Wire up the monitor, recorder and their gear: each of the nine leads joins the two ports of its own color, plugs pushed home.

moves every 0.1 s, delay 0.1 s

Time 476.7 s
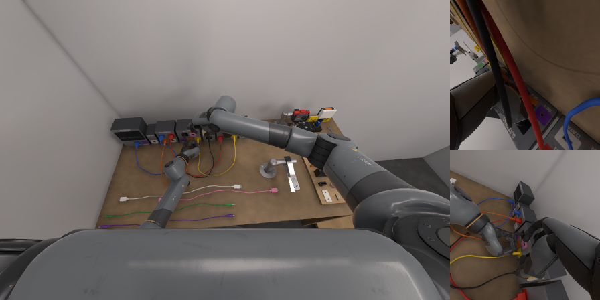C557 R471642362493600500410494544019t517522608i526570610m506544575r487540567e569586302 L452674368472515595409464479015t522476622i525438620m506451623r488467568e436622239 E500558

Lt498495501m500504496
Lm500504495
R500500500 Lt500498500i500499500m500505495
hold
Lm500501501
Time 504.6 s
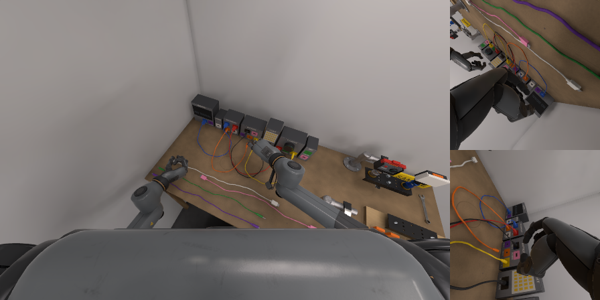C557 R539646344514575564427464558012t517527607i526566609m506544575r487540567e605602232 L446653331482515597407466489015t520473623i525432625m506452619r488467568e412606203 E500558

Rt501501501i500499500m500498500r500499500
Rt503501502m500500501
Ri500499500m500501502r500499500
Rt503501502i500498501m500501502r500499500
Rt502501502m500501502r500499500
Rt501502502m500501502r500499500
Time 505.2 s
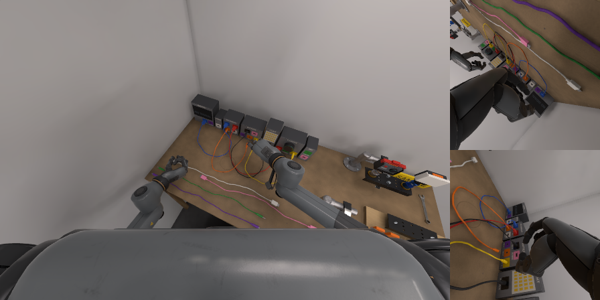C557 R539646344514575564427464558010t521528610i526564610m506544577r487539567e605602232 L446653331482515597407466489015t520473623i525432625m506452619r488467568e412606203 E500558

Ri500498501m500500502r500499500
Rt500502501r500499500
Rt500502501r500499500
Rt500502501i500498500m500500501r500499500
Rt500502501r500499500
Rt500502501m500500501r500499500
Rt500502501i500498500r500499500
Rt500502501r500499500 L501500500t498514500i501486499m500507488r499492499
Rt500502501m500499501r500499500 L508500502497500499500t498516495i502486489m500507462
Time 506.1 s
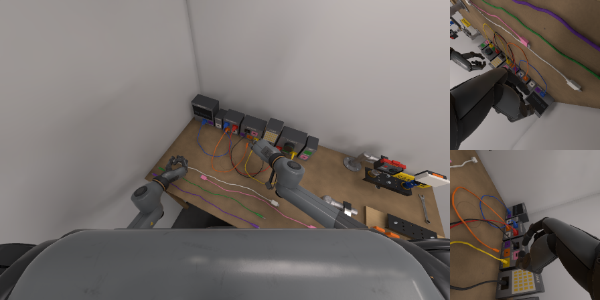C557 R539646344514575564427464558003t522532613i525560611m506544580r487536567e605602232 L446653331482515597407466489015t520473623i525432625m506452619r488467568e412606204 E500558

Rt500502501i500498500r500499500 L517501505492499497500t498510486i501492484m500503459
R500500500t500502501r500499500 L530501510486498494500t499503485i500501487
Rt500502501m500500501r500499500 L539503514481497492500t499497489i499507494
R500500501t500501501i500498500m500500501r500499500 L542506515477496492500t500493495i499510498
Rt500500501r500499500 L546507515474496492500t500490498i499511499
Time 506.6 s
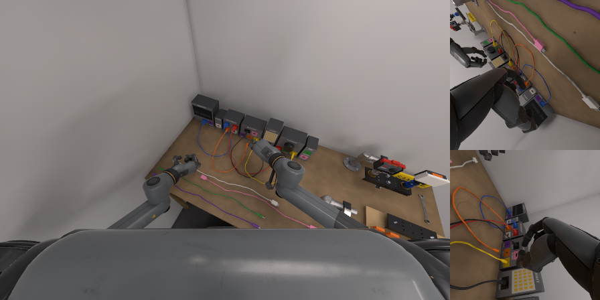C557 R539646344514575564427464558000t522535615i525558611m506543581r487535567e605602232 L459654336482535592404472492027t517484609i527425610m506456576r487459567e393601226 E500558

Rt500500501 L549506514473497492500t500488500
Rt500500501i500498500m500500501 L553505515472497491500i500505500
Rt500500501r500499501 L554505517472497490500t500494500i500504500
Rt500499501 L554504518472497490500t500504500i500501500m500500499
Rt500499501i500498500m500499501 L554504518472497489500t500503498i499505498m500500498r500500499
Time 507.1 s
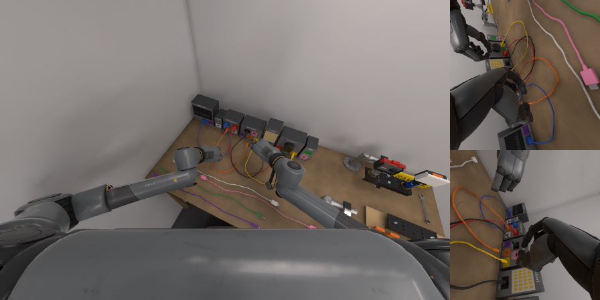C557 R539646344514575564427464558000t522535616i525555611m506543583r488534567e605602232 L486659343486577563401484497007t517471608i525437609m506456575r487459567e396597268 E500558

Rt500499501 L555505519472496489500t500501499i500501500m500500499r500501500
Rt500499501 L554506518473496490500t500497500
Rt500499501i500499500m500500501 L553507518473497489500t500496501m500500501
Rm500500501 L545516515477497490500t500499500i500502500
Rt500500501 L534526511483498493500t501495498i500506498m500500498r500499498
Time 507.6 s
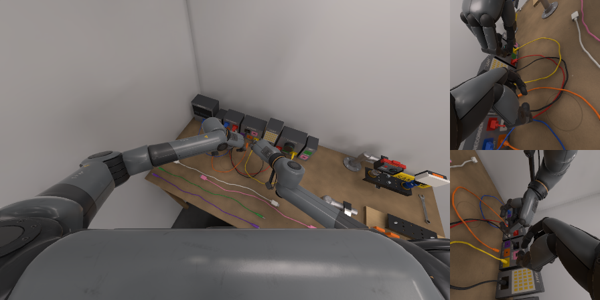C557 R539646344514575564427464558000t521534618i524553611m506542584r488533568e605602232 L516664352499599515400500494007t517471608i525439609m506456574r487460567e422593294 E500558

Rt500500501m500500501 L520531506489498495500t500501500i500500501m500500501r500499500
Ri500500501 L508530502t500499501i500498501m500500501
Rt500499501 L502523500499499499500m500500501r500500501
Rm500500501 L500512500i500498500
Ri500500501
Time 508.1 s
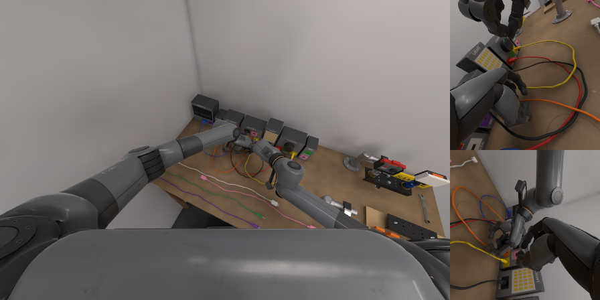C557 R539646344514575564427464558000t521533619i524553612m506542585r488533568e605602232 L527678354506600497401506491005t518469608i525439609m506456575r487459567e444595297 E500558

L499501500
Ri500501501m500499501 Lt500500499
Ri500501501
hold
Rm500500501
Ri500501501
Rt500499501m500500501
Rm500500501
Rt500498502i500501501
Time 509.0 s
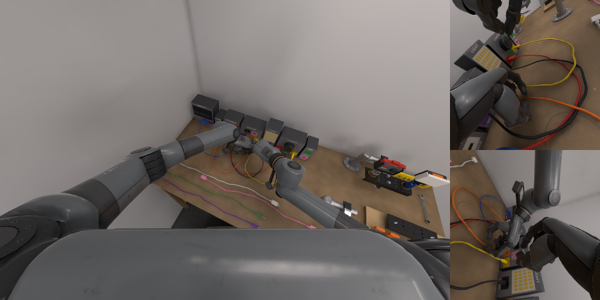C557 R539646344514575564427464558001t521531621i525555615m506541588r488533568e605602232 L526679354506600498401506491005t518469607i525438609m506456575r487459567e444596297 E500558

Rm500500501
Rt499498502
Rt499498502i500501501m500500501
Rt499498501 L502500500500501500500
Rt500497501m500500501 L505501501
L505503501
Ri500501501 L503504500
Rm500500501 L502505500
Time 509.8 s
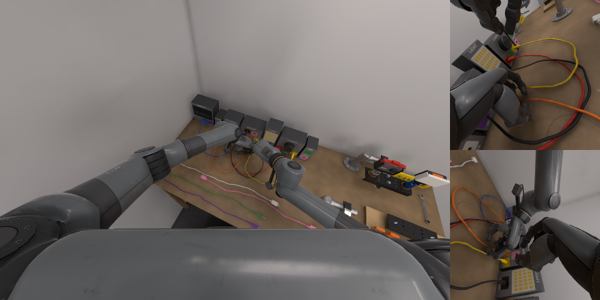C557 R539646344514575564427464558005t520527623i525556616m506541590r488533568e605602232 L528680355506600498401506492005t518469607i525438609m506456575r487459567e447595297 E500558

L501505500
L500505500
Ri500501501m500500501 L500505499
L500505500
L500504500
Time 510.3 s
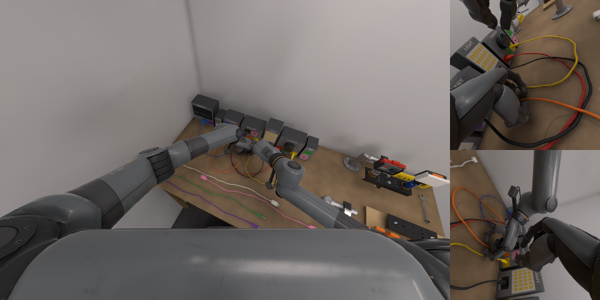C557 R539646344514575564427464558006t520527624i525557617m506541591r488533568e605602232 L528683355506600498401506492005t518469607i525438609m506456575r487459567e450595297 E500558

Ri500501501m500500501
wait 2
Ri500501501m500500501 Lt500497501i500504500
Lt500496501i500505500
Li500505500
Rm500500501 Lt500497500i500505500
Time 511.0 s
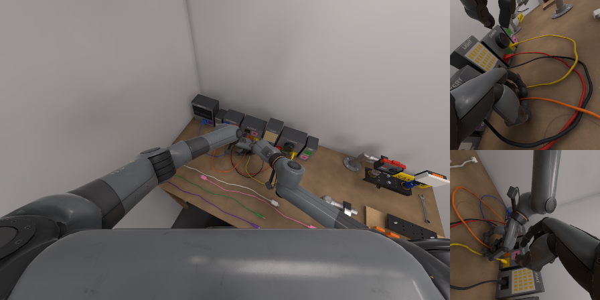C557 R539646344514575564427464558007t520527624i525559619m506541592r488533568e605602232 L528683355506600498401506492001t518466608i525441609m506456575r487459567e451595297 E500558

Ri500501500 Lt500497500i500505500
Lt500497500i500505500
Rm500500501 Lt500497500i500506499
Lt500496500i500506499
hold
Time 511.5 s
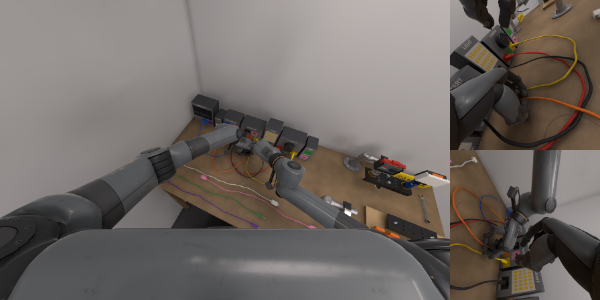C557 R539646344514575564427464558007t520527624i525560619m506541594r488533568e605602232 L528683355506600498401506492000t518463608i524447610m506456575r487459567e451595297 E500558

Rm500500501 L500500500t500499499i500502498
Lt500496498i500505497m500500498r500500498
L500501500t500495497m500500497r500500497
Rm500500501 Lm500500497
Lm500500497r500500497
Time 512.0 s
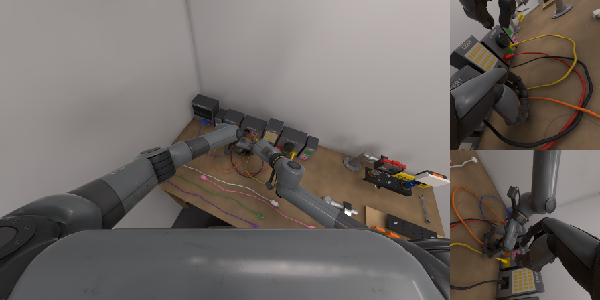C557 R539646344514575564427464558007t520527624i525560619m506540595r488533568e605602232 L528683355506600498401506492000t518463608i524448610m506456573r487459564e450595296 E500558

Lm500500497r500500497
Rm500500501 L500501500m500500497
Lm500500497r500500497
Lm500500497
Rm500500501 Lm500500497r500499498
Lr500499498
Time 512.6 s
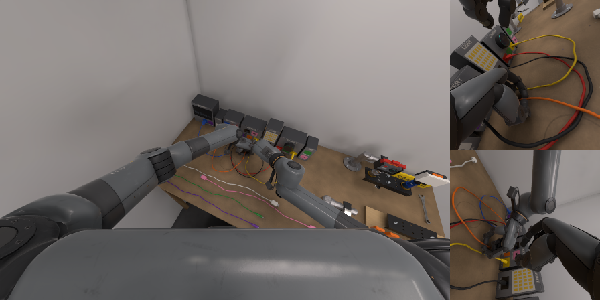C557 R539646344514575564427464558007t520527624i525560619m506540596r488533568e605602232 L529683355506600498401506492000t518463607i524448609m506456568r487459560e451595297 E500558

Lm500499498
Rm500500501 Lr500499499
hold
Lt500493497i499507496m500500501
Rm500500501 Lt501489494i499512492r500500501
Lt502484492i499515489r500500501
Lm500500499r500500499
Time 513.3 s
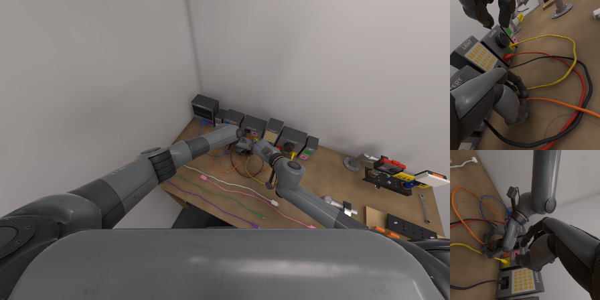C557 R539646344514575564427464558008t520527624i525560619m506541598r488533568e605602232 L528683355506600498401506492000t518462607i524449609m506455566r487458558e451595296 E500558

Rm500500501 L499500499i499513491m500500498
L498499497
L495499493
Rm500500501 L491499487r500499499
L489499482
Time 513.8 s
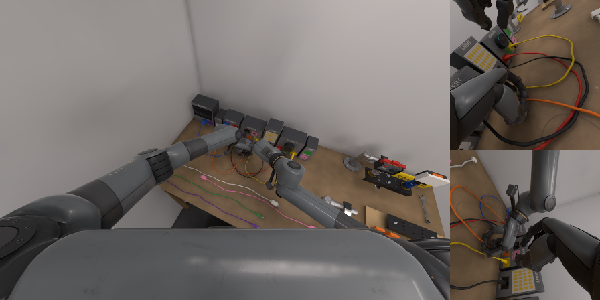C557 R539646344514575564427464558008t520527624i525560619m506541599r488533568e605602232 L527683353506600498401506492000t517460606i524451608m506455564r487458557e447597296 E500558

L487499480
Rm500500501 L487499479
L488499479i499513491
L488499479
Rm500500501 L489499482
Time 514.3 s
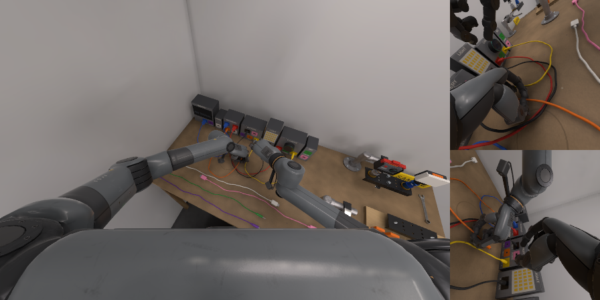C557 R539646344514575564427464558008t520527624i525560619m506541601r488533568e605602232 L521682343507600498401506492000t517460606i524451608m506455564r486457556e432600291 E500558

L492499486
Rm500500501 L496500493
Rm500500501 L498501497
hold
Rm500500501
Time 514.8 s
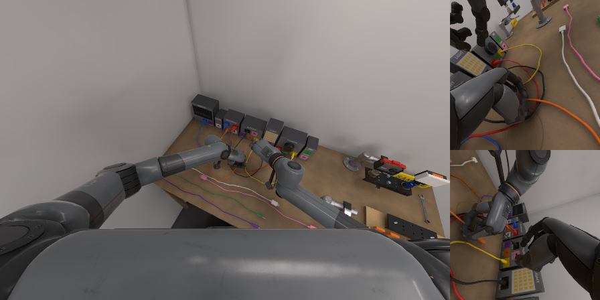C557 R539646344514575564427464558008t520527624i525560619m506541602r488533568e605602232 L517682337507600498401507492000t517460606i524451608m506455564r486457556e425602287 E500558

Rm500500501
hold
Rm500500501 Li499512491
Rm500500501 Lt502495497i500504496m500500503r500502503
Lt500507502i501491500m500502507r500503506
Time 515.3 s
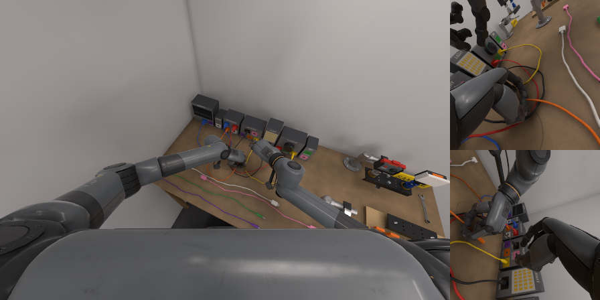C557 R539646344514575564427464558008t520527624i525560619m506541604r488533568e605602232 L517682336507600498401506492000t517460606i524451608m506455564r486457556e425602287 E500558

Rm500500501 Lt500513502i501484501m500500508r500501506
Lt500515502i501483501m500500506r500502507
Rm500500501 Lt501512501i501489501m500499505r500500505
Rm500500501 Lt501508500i500497501m500500503
Lt501505500
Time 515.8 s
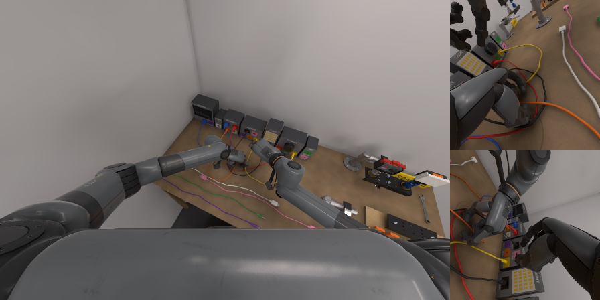C557 R539646344514575564427464558008t520527624i525560619m506541605r488533568e605602232 L517682337507600498401506492011t517473608i526434609m506456573r487460565e425602287 E500558

Rm500501501 Li500501500r500500501
Lt501501500
Lt501500500
Rm500500501 Lt501499500
L500498499t501499500
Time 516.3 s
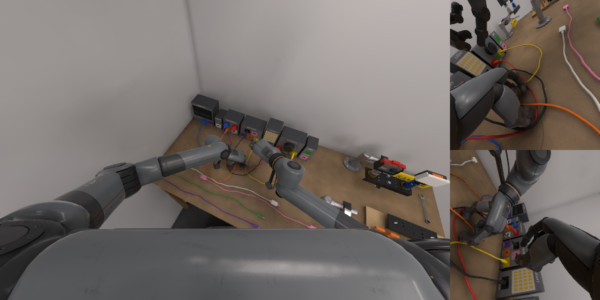C557 R539646344514575564427464558008t520527624i525560619m506542607r488533568e605602232 L517682336507600498401506492015t517477608i526434609m506456575r487460567e425602288 E500558

L500493499t501498500
Rm500500501 L500490500
L500493500
Lt500499500
Rm500500501
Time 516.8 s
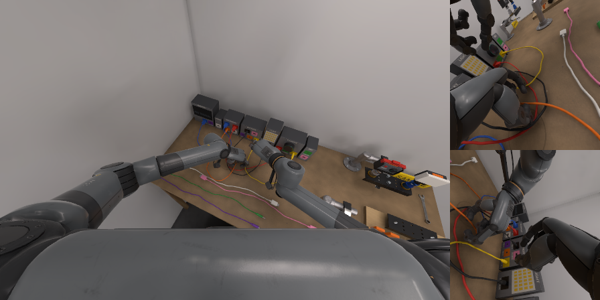C557 R539646344514575564427464558008t520527624i525560619m506542608r488533568e605602232 L517679336507600498401506492012t518474607i526434609m506456575r487460567e424601288 E500558

Lt500499500
hold
Rm500501501
L500499502
L503495508
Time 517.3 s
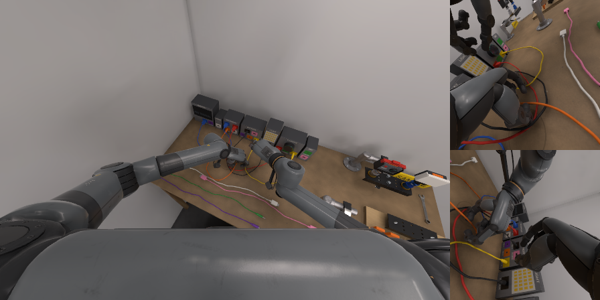C557 R539646344514575564427464558008t520527624i525560619m506542609r488533568e605602232 L517679336507600498401506492011t518473607i526434609m506456575r487460567e424601288 E500558

Rm500500501 L508489516
L515483528
Rm500500501 L517484536
L515501529
Rm500501501 L509515519
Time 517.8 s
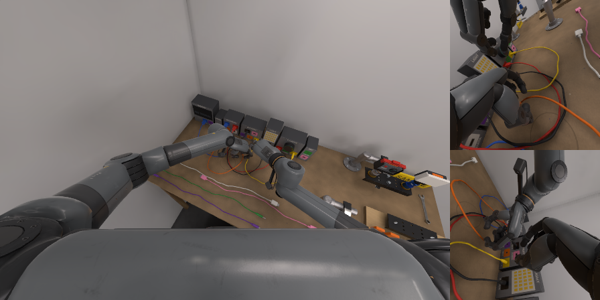C557 R539646344514575564427464558009t520527624i525560619m506543611r488533568e605602232 L523673348507600498401506492011t518473607i526434609m506456575r487460567e432597294 E500558

L504514508
L500506502
Rm500500501
L500501499
hold
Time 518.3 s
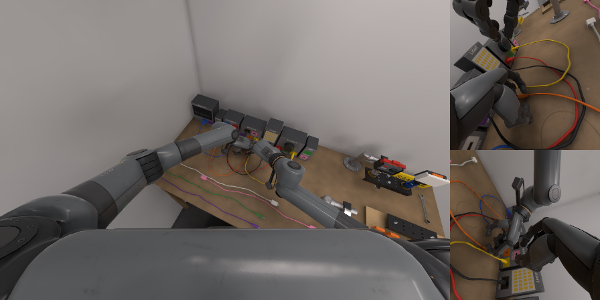C557 R539646344514575564427464558009t520527624i525560619m506544612r488533568e605602232 L525678353506600498401506492011t518473607i526434609m506456575r487460567e441597296 E500558

Rm500500501
L502498501501500500500
Rm500501501 L506492505504499499500
Rm500501501 L512490510508499498500
L518497515511499496500
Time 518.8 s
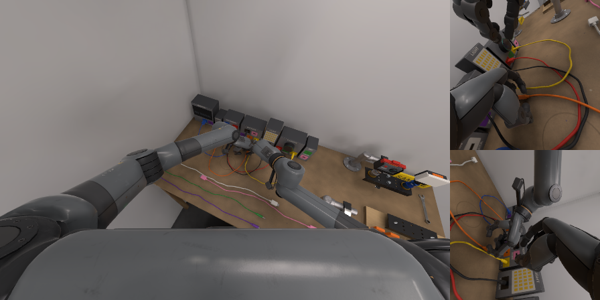C557 R539646344514575564427464558009t520527624i525560619m506544613r488533568e605602232 L527677354507600500401507491011t518473607i526434609m506456575r487460567e441597296 E500558

L519504515511499496500
Rm500500501 L511507509507499498500
L503506502
Rm500500501
hold
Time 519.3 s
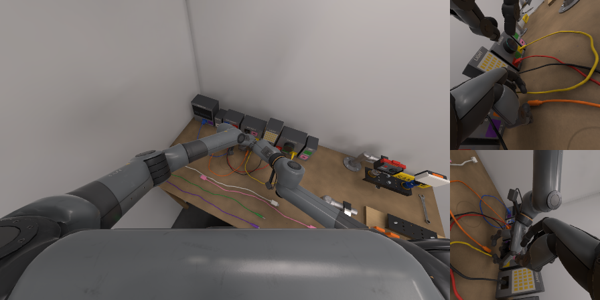C557 R538646344514575564427464558010t520527624i525560619m506545615r488533568e604602232 L533678359511598514401513491011t518473607i526434609m506456575r487460567e446597295 E500558

hold
hold
L500505501
L500509501500501499500
L500510500
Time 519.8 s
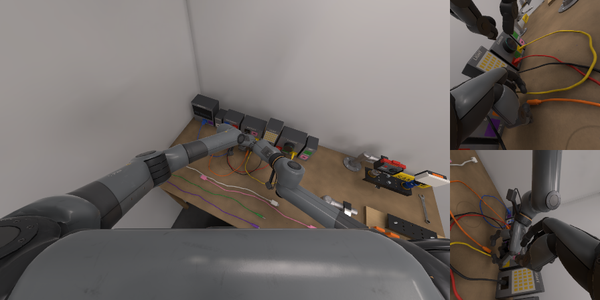C557 R539646344514575564427464558010t520527624i525560619m506545615r488533568e605602232 L533679359511598514401513491011t518473607i526434609m506456575r487460567e447597295 E500558

L500509500
L500506500
hold
hold
L499502499t499500500
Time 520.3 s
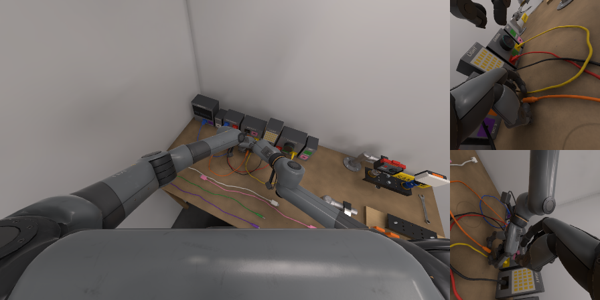C557 R539646344514575564427464558010t520527624i525560619m506545615r488533568e605602232 L534683360512598514401514492011t517473607i526434609m506456575r487460567e451597295 E500558

Lt500498500i500502500
Lt500496500i500505500
L499501499
Lt500497500i500504500
Li500505500
Lt500498500
Li500499500
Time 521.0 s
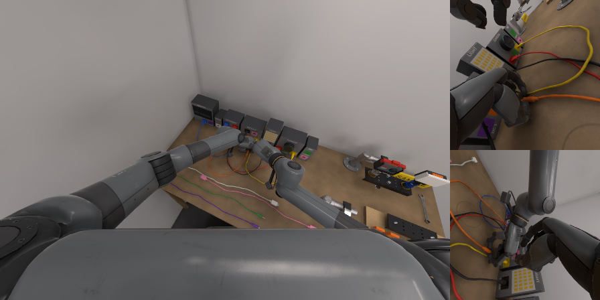C557 R539646344514575564427464558010t520527624i525560619m506545615r488533568e605602232 L533682360512598515401514492004t518469607i525439609m506456575r487460567e451598295 E500558

Lt500497500i500499500
Lt500497500
Lt500497500
Lt500497500
Lt500497500
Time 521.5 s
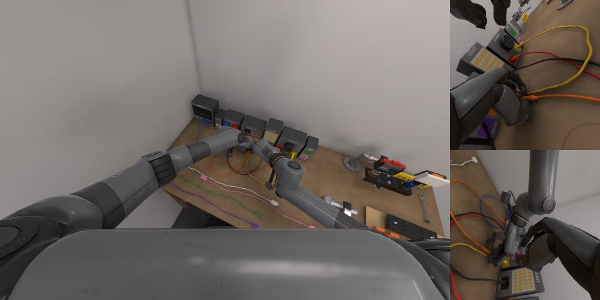C557 R539646344514575564427464558010t520527624i525560619m506545615r488533568e605602232 L533683360512598514401514492001t518465607i525438609m506456575r487460567e451598295 E500558

Lt500497500
Lt500497500
Lt500497500
hold
Lt500501500
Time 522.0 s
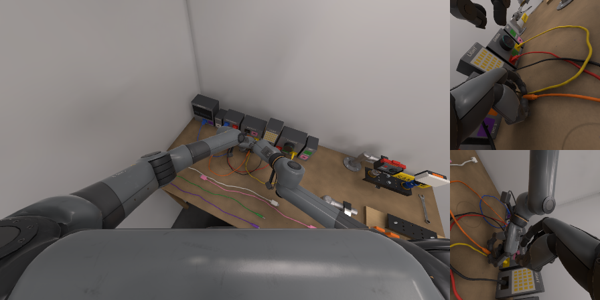C557 R539646344514575564427464558010t520527624i525560619m506545615r488533568e605602232 L533683360512598514401514492000t518461608i525438609m506456575r487460567e451598295 E500558

Lt500499499i500504499m500500499r500500498
Lt500498498m500500497r500500497
hold
Lm500500497r500500497
Lm500500497r500500497
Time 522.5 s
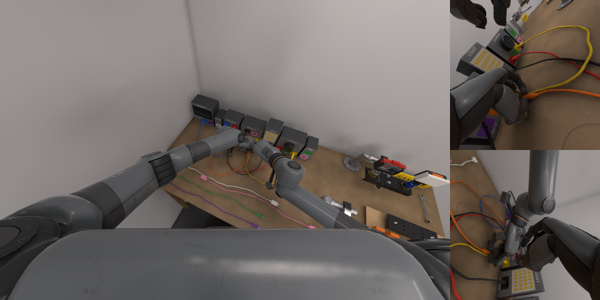C557 R539646344514575564427464558010t520527624i525560619m506545615r488533568e605602232 L533683360512598514401514492000t517461607i525439609m506456572r487460564e451598295 E500558

Lm500500497
Lm500500497r500500497
L500500500t501497499i500505498m500500497
L499498499t501494497i499507496m500500497r500499498
L497497497i499508496m500500497r500499498
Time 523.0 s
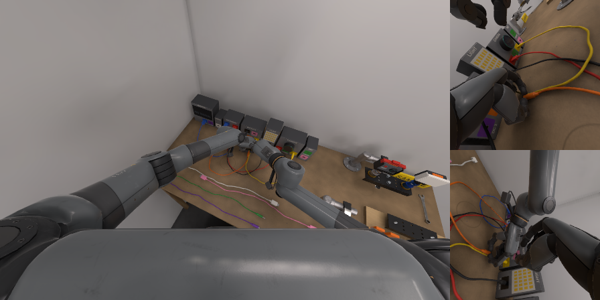C557 R539646344514575564427464558010t520527624i525560619m506545615r488533568e605602232 L534682360512598514401514492000t517461607i525440608m506456567r487459560e451597295 E500558

L494495495t501492496r500499498
L492493493m500499498r500499498
L490492491i499508496
L490494490r500499499
L491495492
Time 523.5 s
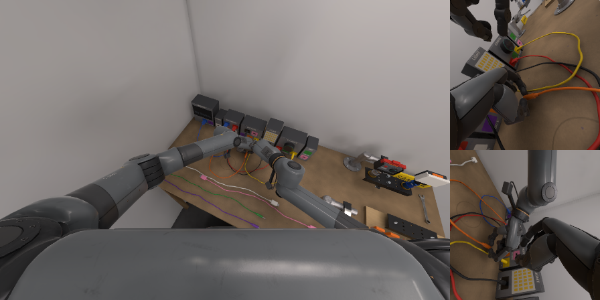C557 R539646344514575564427464558010t520527624i525560619m506545615r488533568e605602232 L530679356512598514401514492000t516461607i525441608m506455564r487458557e442599293 E500558

L494497494
L497498497
L499499499
hold
hold
hold
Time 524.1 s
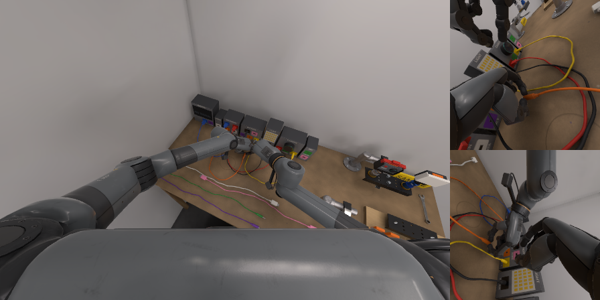C557 R539646344514575564427464558010t520527624i525560619m506545615r488533568e605602232 L527678354512598514401514492000t516461607i525441608m506455564r486457557e436600292 E500558

R499502493502500497500i500501501 L500497500t503491496i499509496m500500499
R498504485504500493500 L500494500t503490495i499509495
R495508476508500487500i500501501 L499488500i499510495
R490512473512500481500i500501501e472514465 L499483499
R484515481514500477500i500501501e468517476 L499478500
